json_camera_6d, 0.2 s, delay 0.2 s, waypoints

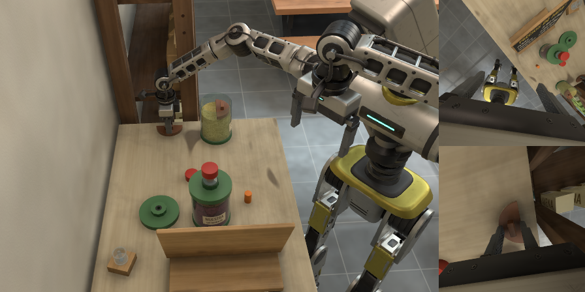R -183 -72 1548, 1 72 70, -4 -69 72, 34. L 200 -22 851, 1 72 70, -67 -51 53, 110. Base. Camera 1053, -1 -72 -70
{"right": {"position": [-0.183, -0.072, 1.548], "rotation": [-0.999, 0.035, -0.024, -0.041, -0.694, 0.718], "gripper": 0.034}, "left": {"position": [0.200, -0.022, 0.851], "rotation": [-0.741, 0.472, -0.477, -0.671, -0.514, 0.534], "gripper": 0.110}, "base": [0.000, 0.000, 0.000]}

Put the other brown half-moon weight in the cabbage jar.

{"right": {"position": [-0.184, -0.072, 1.548], "rotation": [-0.999, 0.037, -0.027, -0.045, -0.695, 0.718], "gripper": 0.000}, "left": {"position": [0.200, -0.022, 0.851], "rotation": [-0.741, 0.472, -0.477, -0.671, -0.514, 0.534], "gripper": 0.110}, "base": [-0.001, 0.000, 0.000]}
